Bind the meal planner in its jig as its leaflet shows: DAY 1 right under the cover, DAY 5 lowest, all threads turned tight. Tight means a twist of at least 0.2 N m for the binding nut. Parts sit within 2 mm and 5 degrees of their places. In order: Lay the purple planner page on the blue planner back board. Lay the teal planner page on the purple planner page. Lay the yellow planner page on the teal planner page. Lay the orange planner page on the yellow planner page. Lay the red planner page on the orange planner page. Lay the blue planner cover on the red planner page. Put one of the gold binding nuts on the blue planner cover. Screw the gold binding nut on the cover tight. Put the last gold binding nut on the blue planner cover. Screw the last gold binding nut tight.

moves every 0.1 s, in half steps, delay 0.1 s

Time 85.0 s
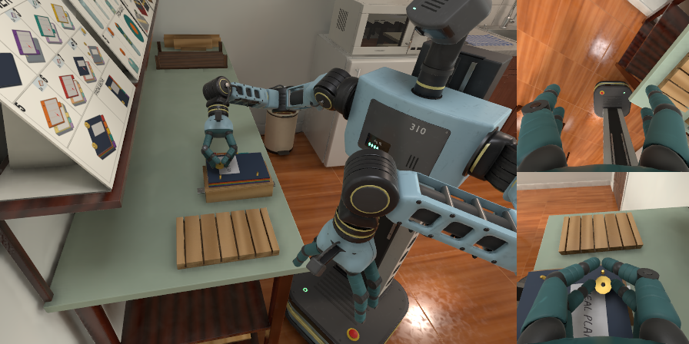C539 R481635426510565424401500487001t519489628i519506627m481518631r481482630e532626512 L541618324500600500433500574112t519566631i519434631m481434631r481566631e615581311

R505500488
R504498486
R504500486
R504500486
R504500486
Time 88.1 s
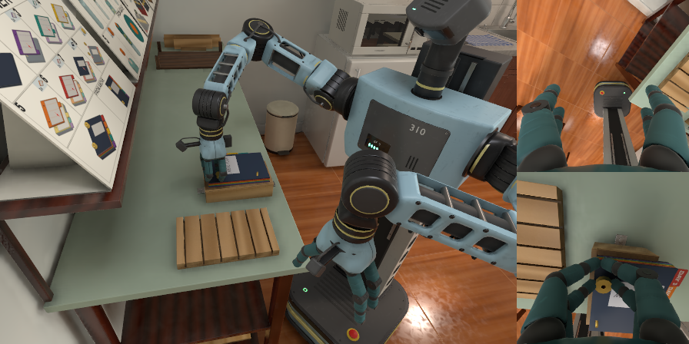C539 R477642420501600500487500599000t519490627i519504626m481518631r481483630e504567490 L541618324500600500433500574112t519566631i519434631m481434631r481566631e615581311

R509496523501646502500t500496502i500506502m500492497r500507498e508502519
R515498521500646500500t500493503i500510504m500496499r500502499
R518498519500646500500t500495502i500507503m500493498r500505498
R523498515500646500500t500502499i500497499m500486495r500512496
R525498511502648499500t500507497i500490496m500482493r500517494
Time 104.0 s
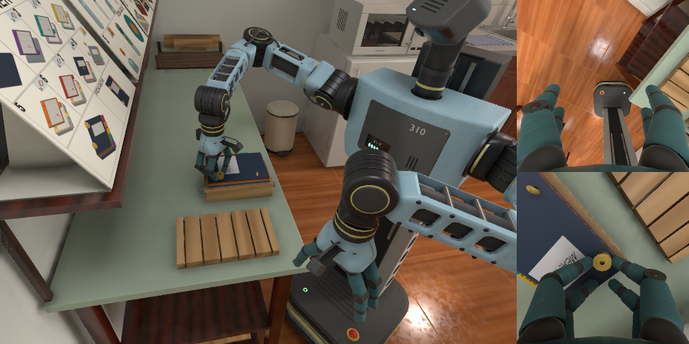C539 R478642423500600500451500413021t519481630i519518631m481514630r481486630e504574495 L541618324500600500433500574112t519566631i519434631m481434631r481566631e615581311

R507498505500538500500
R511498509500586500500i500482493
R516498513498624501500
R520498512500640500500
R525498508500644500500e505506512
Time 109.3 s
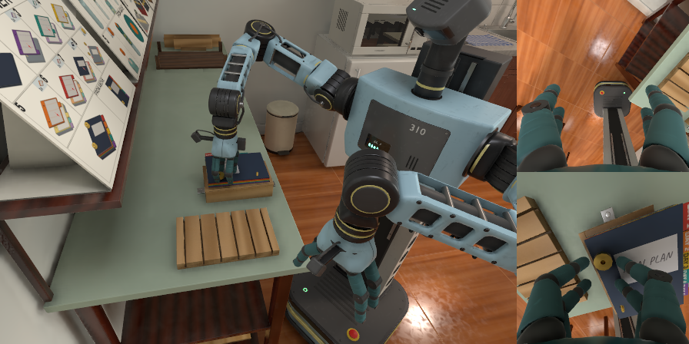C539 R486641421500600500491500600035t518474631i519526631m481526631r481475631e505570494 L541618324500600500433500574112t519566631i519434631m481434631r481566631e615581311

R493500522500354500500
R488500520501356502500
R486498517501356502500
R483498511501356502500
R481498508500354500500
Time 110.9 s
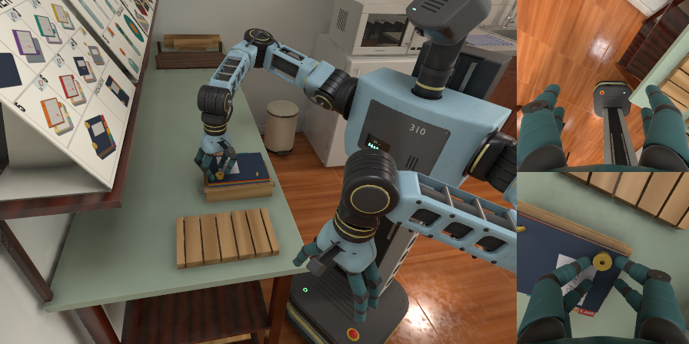C539 R479642425500600500418500443025t518479631i519521631m481520631r481480631e505576496 L541618324500600500433500574112t519566631i519434631m481434631r481566631e615581311

Rt500504500i500495500m500495500r500505500
Rt500504500i500496500m500496500r500504500
Rt500504500i500495500m500495500r500505500
Ri500497499m500497499r500503499
Rt500506498i500490497m500491497r500508497
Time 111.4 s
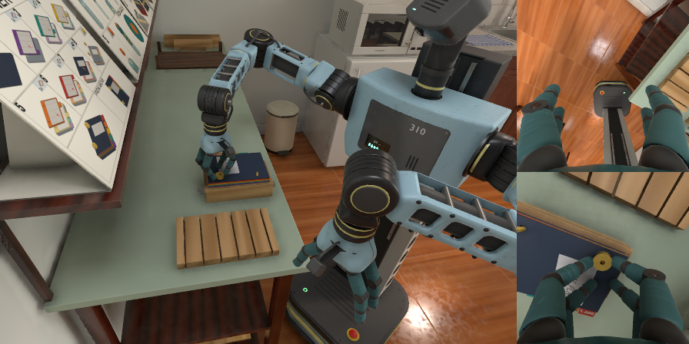C539 R479642425500600500418500443021t518481631i519518631m481516631r481484631e505576496 L541618324500600500433500574112t519566631i519434631m481434631r481566631e615581311

Rt500510496i500484493m500486494r500514494
Rt500511496i500482493m500486494r500514494
R504498502500518500500t500512496i500482493m500489496r500511496
R512498505500562500500m500493497
R519498507500606500500
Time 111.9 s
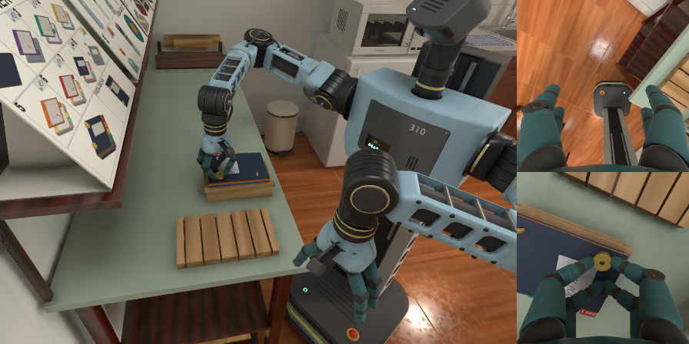C539 R479642425500600500412500453019t518482630i519517631m481506627r481494627e505576497 L541618324500600500433500574112t519566631i519434631m481434631r481566631e615581311

R522498505500634500500
R524498501500642500500
R525498495500646500500e500498500
R523498491498646501500
R521498488498646501500
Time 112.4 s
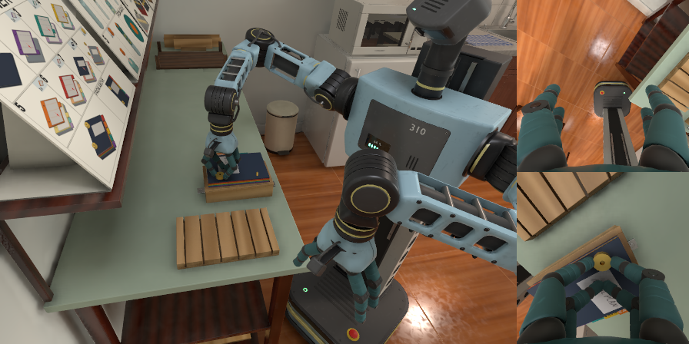C539 R484642425500600501414500551019t518482631i519517631m481506627r481494627e506576498 L541618324500600500433500574112t519566631i519434631m481434631r481566631e615581311

R517498483500646500500
R513498478500646500500
R509498477500646500500
R503498476498646501500e494470471
R498498479498646501500e494478474
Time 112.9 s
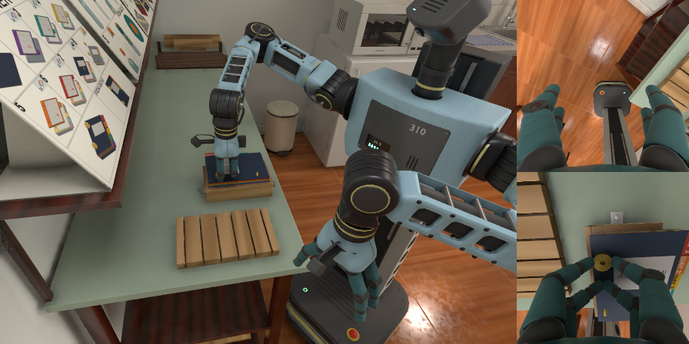C539 R487642421500600501503499600019t518482631i519517631m481506627r481494628e505570493 L541618324500600500433500574112t519566631i519434631m481434631r481566631e615581311

R492498478498646501500
R489498481500646500500
R484498485500646500500
R482498489500646500500
R479498494498646501500e499482480
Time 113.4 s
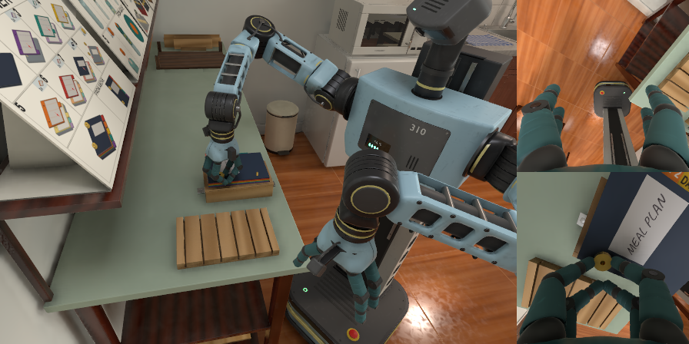C539 R484642417501600501590499544019t518483630i519517631m481506627r481494628e504564487 L541618324500600500433500574112t519566631i519434631m481434631r481566631e615581311

R477498498498646501500e501484486
R479498502498646501500e502486487
R480498507500646500500e505482488
R481498511500646500500e505482490
R485498516500646500500e508480494
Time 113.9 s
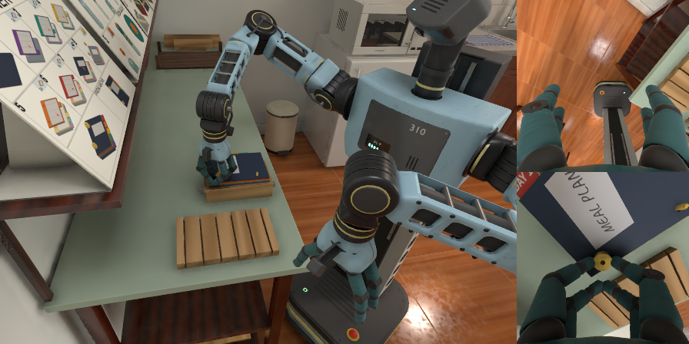C539 R479642417501600500581499442019t518483630i519517631m481506627r481494628e505561485 L541618324500600500433500574112t519566631i519434631m481434631r481566631e615581311

R488500520501646502500e510478497
R493498519500628500500
R496498514500584500500
Ri500481492
hold
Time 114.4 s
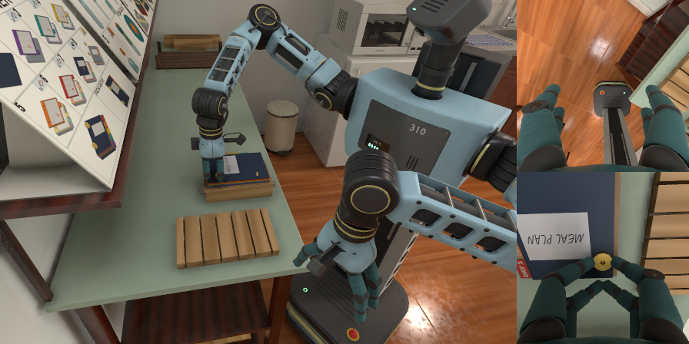C539 R477642420500600499515499401019t518483630i519517631m481506627r481494628e507557485 L541618324500600500433500574112t519566631i519434631m481434631r481566631e615581311

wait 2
Rt500507498i500488496m500496498r500504498
Rt500501500i500498500m500499500r500501500
Rt500498500i500502500m500502500r500498500
Rt500496500i500504500m500504500r500496500
R503500500t500492500i500508500m500511501r500488501
Rt500492500i500507499m500514502r500486502
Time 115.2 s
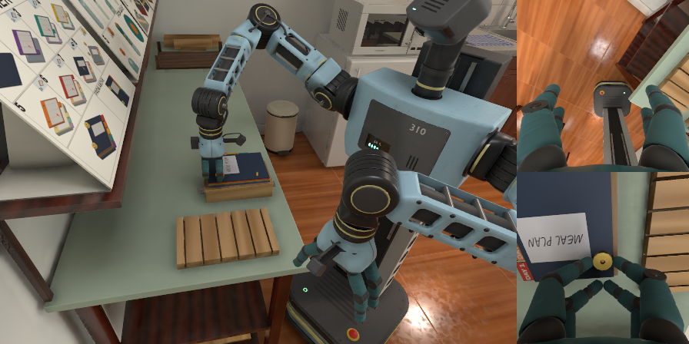C539 R477642420500600499515499401028t518478631i519522631m481511628r481490628e507557485 L541618324500600500433500574112t519566631i519434631m481434631r481566631e615581311

Rt500497500i500504500m500513503r500487503
Rm500509502r500491502
R503496497500484500500t500501500
R506494492501440502500m500503501r500497501
R508494485501396502500
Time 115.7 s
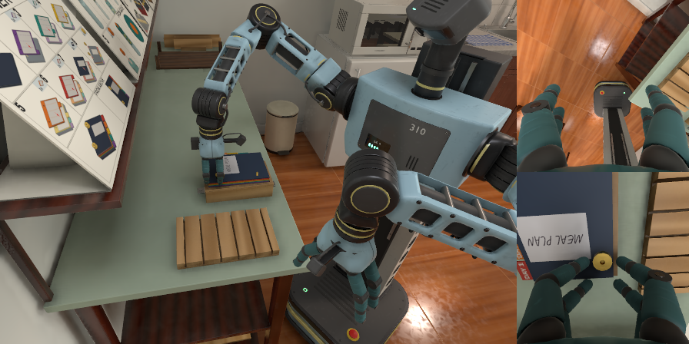C539 R477642420500600500525500403035t518474631i519526631m481524631r481476631e507558485 L541618324500600500433500574112t519566631i519434631m481434631r481566631e615581311

R514494483500368500500r500498500
R517496483500360500500m500501500r500499500
R521498488500358500500e488524502
R523498491500356500500e490524506
R526500496500356500500
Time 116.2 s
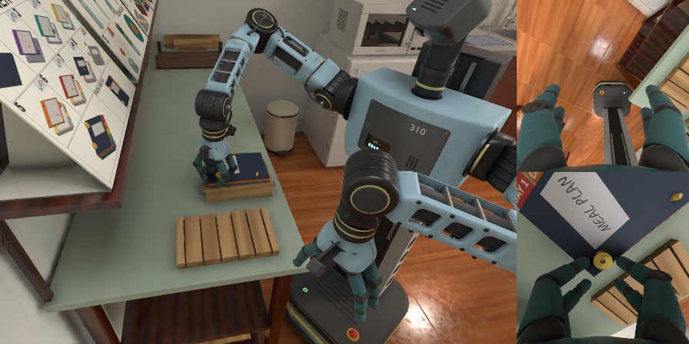C539 R480641417500600500595500470035t518474631i519526631m481525631r481475631e505562485 L541618324500600500433500574112t519566631i519434631m481434631r481566631e615581311

R524498501500356500500
R524500506500358500500
R523498509500358500500
R520498514500358500500
R518498519500356500500e501530526
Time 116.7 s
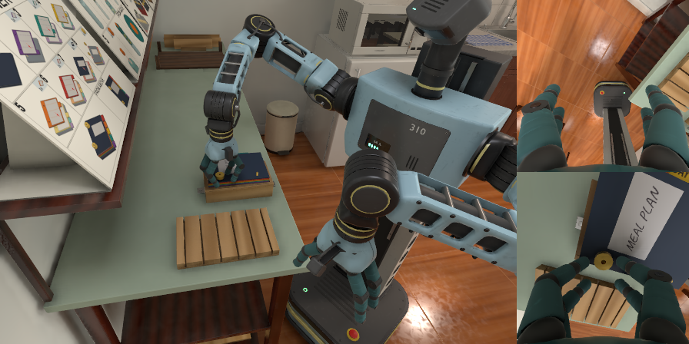C539 R485641418500600500573500569035t518474631i519526631m481525631r481475631e504565489 L541618324500600500433500574112t519566631i519434631m481434631r481566631e615581311

R512498521500356500500
R509500523500356500500
R504500523500356500500
R501500523500356500500
R494498521500358500500
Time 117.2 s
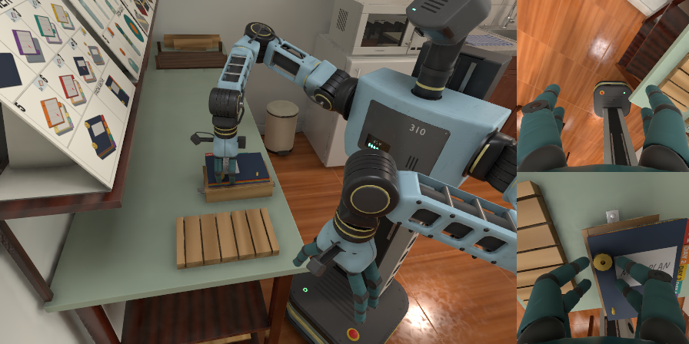C539 R486641422500600500475500597035t518474631i519526631m481525631r481475631e505572495 L541618324500600500433500574112t519566631i519434631m481434631r481566631e615581311

R490498519500358500500e501526517
R486498517500358500500
R483500514500356500500
R482498510501356502500
R481498503501356502500
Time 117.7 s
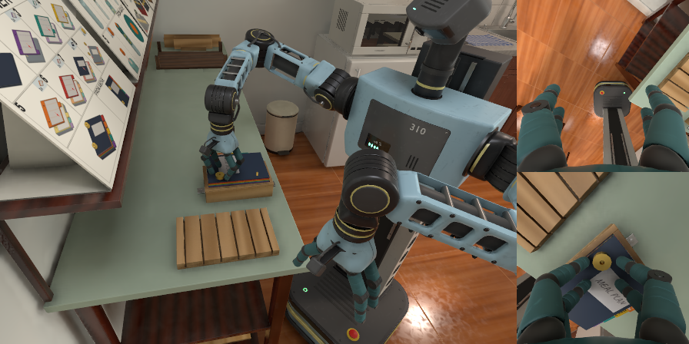C539 R483641426500600500403500526035t518474631i519526631m481525631r481475631e506576498 L541618324500600500433500574112t519566631i519434631m481434631r481566631e615581311

R480498498501356502500
R479498494500356500500e494496490
R482498491500356500500
R487500490500374500500
R494502492500418500500
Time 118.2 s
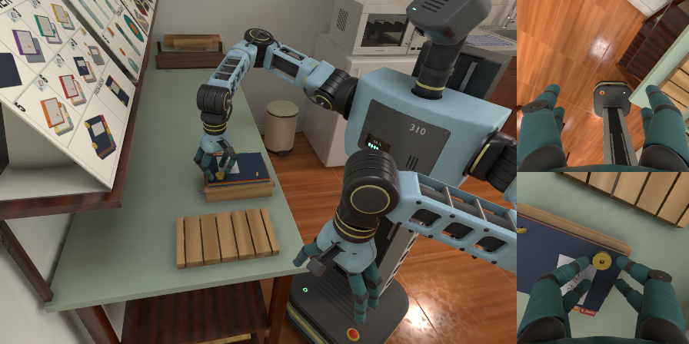C539 R478641425500600500429500430035t518474631i519526631m481525631r481475631e505575496 L541618324500600500433500574112t519566631i519434631m481434631r481566631e615581311

R499504496
hold
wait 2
Rt500503500i500496500m500497500r500504500
Rt500507500i500494500m500494500r500506500
Rt500504499i500492498m500493498r500507498
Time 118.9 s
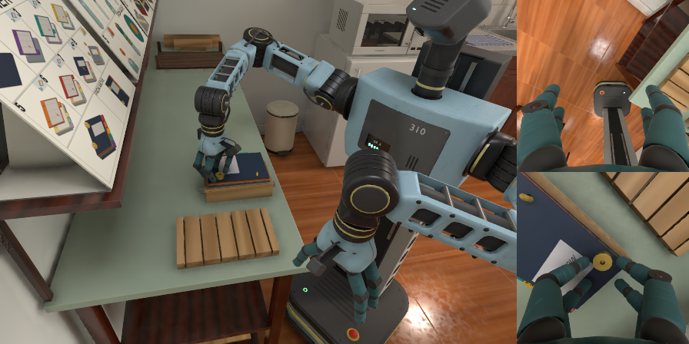C539 R478642424500600500442500419032t518476631i519524631m481524631r481476631e504575495 L541618324500600500433500574112t519566631i519434631m481434631r481566631e615581311

Rt500505500i500494500m500495500r500505500
Rt500504500i500495500m500496500r500504500
Ri500501501r500503501
Rt500498500i500501500m500496500r500504500
Rt500503499i500493498m500496499r500504499
Rt500508497i500486495m500490496r500510496
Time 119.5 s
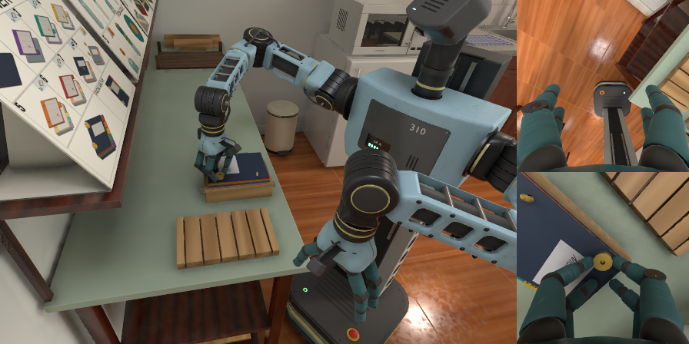C539 R478642424500600500442500419022t518481631i519519631m481516630r481485631e504575495 L541618324500600500433500574112t519566631i519434631m481434631r481566631e615581311

Rt500513495i500480492m500485493r500515493
R503498500500502500500
R507498505498538501500t500512496m500492497
R513496510498584501500r500505498
R520496512500624500500
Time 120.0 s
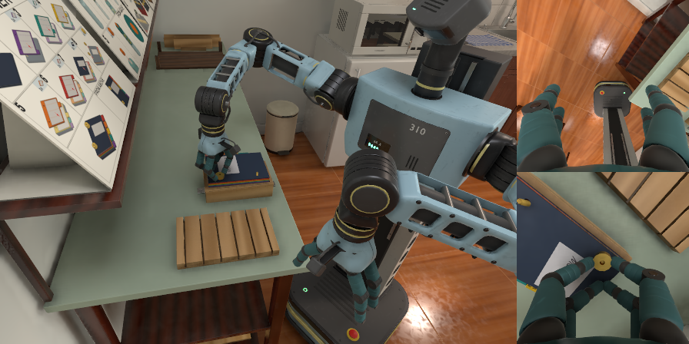C539 R478642425500600500427500431019t518482630i519517631m481506627r481494627e505575496 L541618324500600500433500574112t519566631i519434631m481434631r481566631e615581311

R522498510500640500500e505508512
R525498505500644500500e502508506
R525498502500646500500
R526498496500646500500
R523498491500646500500
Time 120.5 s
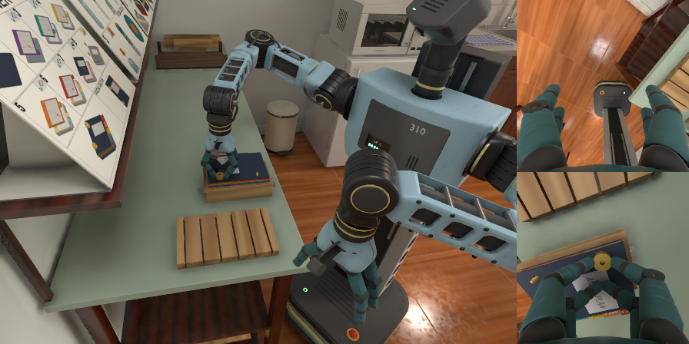C539 R483642426500600500404500529019t518482630i519517631m481506627r481494627e506576498 L541618324500600500433500574112t519566631i519434631m481434631r481566631e615581311

R521498488500646500500
R517498483500646500500e494478481
R514498480500648500500e493478480
R509498477500646500500
R503498476498646501500
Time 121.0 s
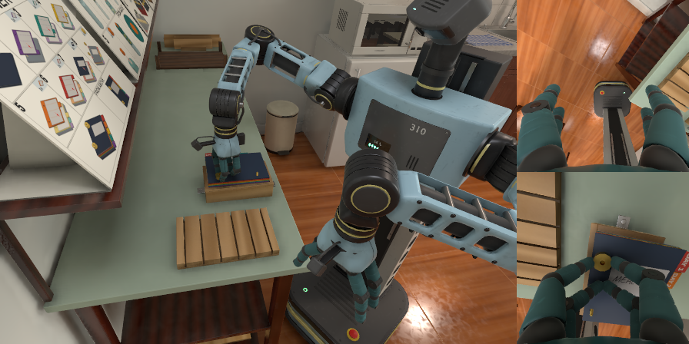C539 R486642422500600501480499598019t518482630i519517631m481506627r481494627e505572495 L541618324500600500433500574112t519566631i519434631m481434631r481566631e615581311

R499498477498646501500
R493498480498646501500
R489498481500646500500e495476470
R484498485500646500500
R481498487500646500500
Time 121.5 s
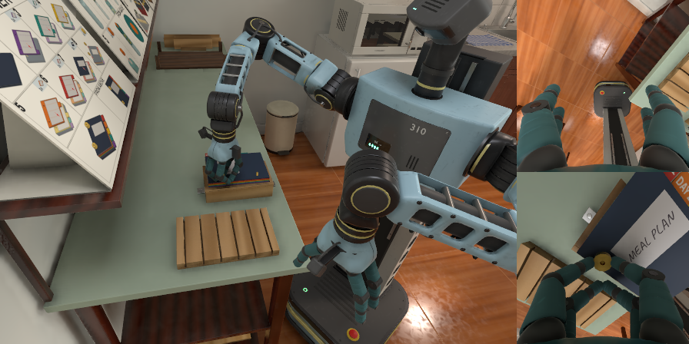C539 R485642417500600500577499564018t518482630i519517631m481506627r481494627e504566489 L541618324500600500433500574112t519566631i519434631m481434631r481566631e615581311

R478498493498646501500
R477498498498646501500
R477498504500646500500e501484486
R478498508500646500500e502486490
R482498513500646500500e504486492
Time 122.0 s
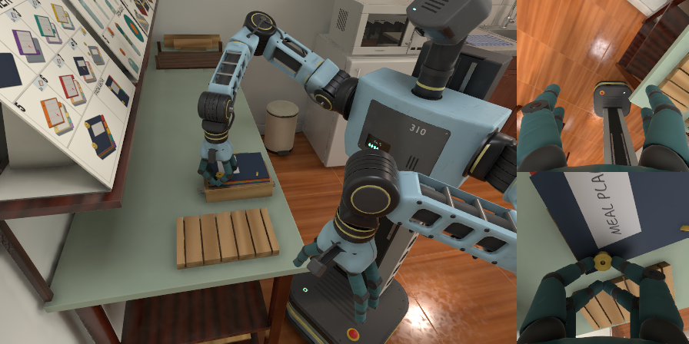C539 R480642417501600500593499462019t518483630i519518631m481506627r481494627e504562485 L541618324500600500433500574112t519566631i519434631m481434631r481566631e615581311

R485498516501644502500e506484495
R490498513500608500500e506486495
R496498508500560500500e503492495
R500498503500522500500e502494496
hold
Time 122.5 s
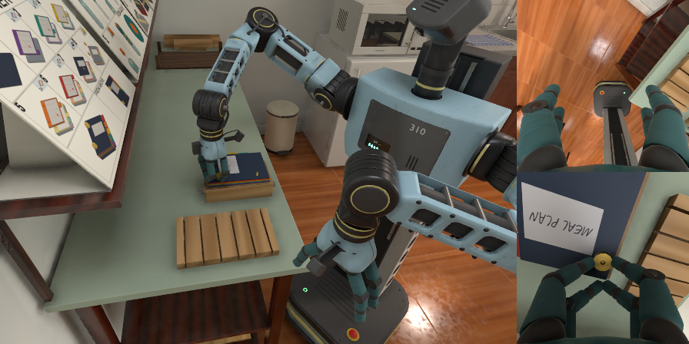C539 R478642419500600499547499412019t518483630i519518631m481506627r481494627e506559485 L541618324500600500433500574112t519566631i519434631m481434631r481566631e615581311

hold
R503498500
Rt500507498i500488496m500497499r500504499
Rt500501500i500498500m500499500r500501500
Rt500498500i500502500m500502500r500498500
Rt500496500i500504500m500504500r500496500
Rt500493500i500507500m500511501r500489501
Rt500492500i500507499m500514502r500487502
Rt500496500i500504500m500513503r500487503
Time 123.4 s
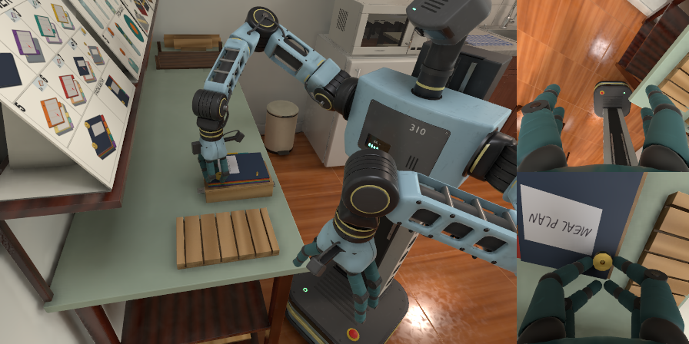C539 R477642419500600500547500412030t518477631i519523631m481513628r481487628e506559485 L541618324500600500433500574112t519566631i519434631m481434631r481566631e615581311

Rm500509502r500491502
R504496499500482500500m500506502r500494502
R509494492500438500500
R514492488500394500500
R520494486500368500500
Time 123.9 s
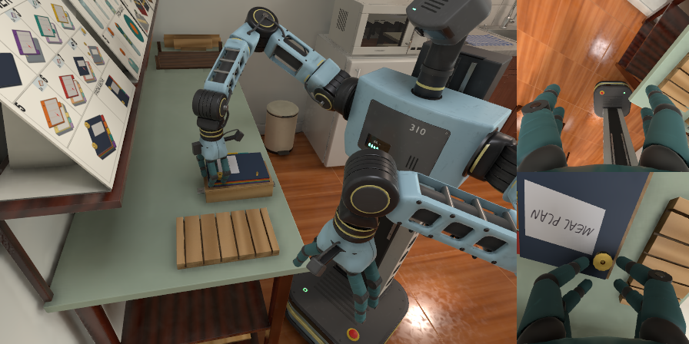C539 R478642418500600500563500422036t518474631i519526631m481525631r481476631e505560485 L541618324500600500433500574112t519566631i519434631m481434631r481566631e615581311

R522496489500358500500r500499500e491520505
R525498495500356500500
R526498499498354501500
R525498505498356501500
R525498508498356501500
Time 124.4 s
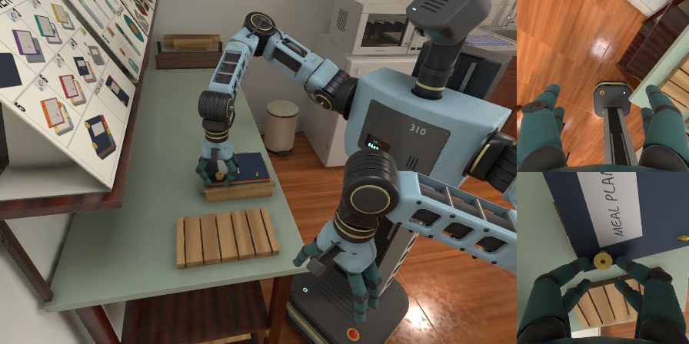C539 R482641417500600500599500516035t518474631i519526631m481525631r481475631e504564487 L541618324500600500433500574112t519566631i519434631m481434631r481566631e615581311

R522498513500356500500e498528523
R520500517500354500500
R514500520500354500500
R509498523500354500500
R505498525501356502500
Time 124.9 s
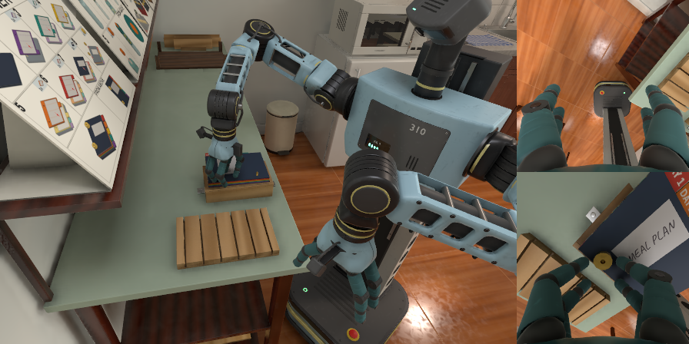C539 R486641420500600500533500594035t518474631i519526631m481525631r481474631e505570493 L541618324500600500433500574112t519566631i519434631m481434631r481566631e615581311

R501498523500356500500
R495498522500356500500
R491498521500354500500e503524516
R487498519501354502500e501522510
R485500513501354502500e498516504
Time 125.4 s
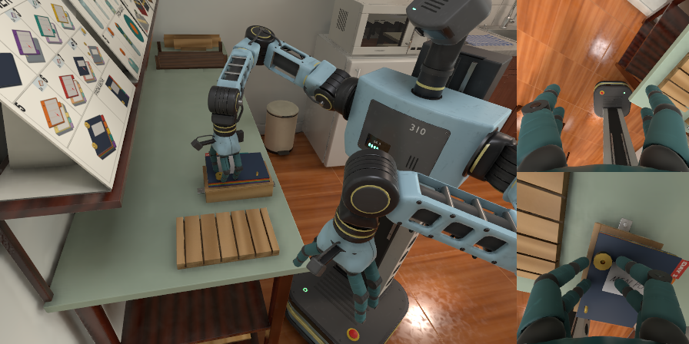C539 R485641424500600500433500574035t518474631i519526631m481525631r481474631e506575498 L541618324500600500433500574112t519566631i519434631m481434631r481566631e615581311

R481498508500356500500
R480498504500356500500
R480498501500356500500
R482500497500372500500
R489502496500416500500
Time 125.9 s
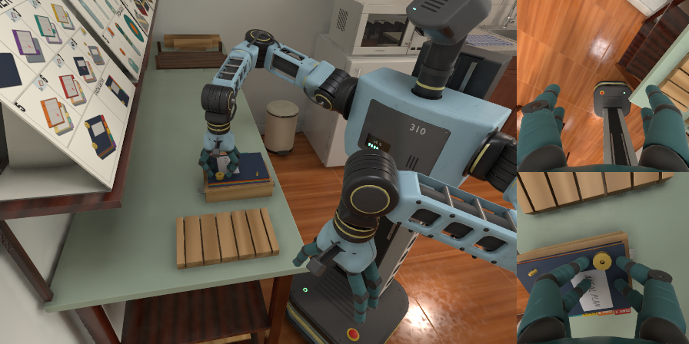C539 R481641426500600500403500477035t518474631i519526631m481525631r481474631e505576497 L541618324500600500433500574112t519566631i519434631m481434631r481566631e615581311

R496504498
R503502500498488501500
hold
hold
hold
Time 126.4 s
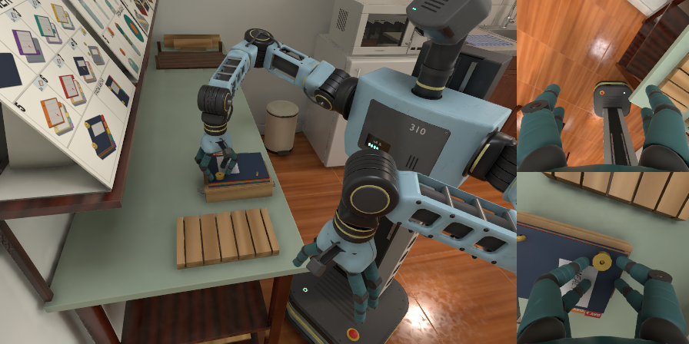C539 R479642425500600500412500452035t518474631i519526631m481525631r481474631e505576497 L541618324500600500433500574112t519566631i519434631m481434631r481566631e615581311

Rt500503500i500496500m500496500r500504500
Rt500511500i500488500m500488500r500512500
Rt500511500i500488500m500488500r500512500
Rt500511500i500492500m500493500r500508500
Rt500503498i500493497m500495497r500506497
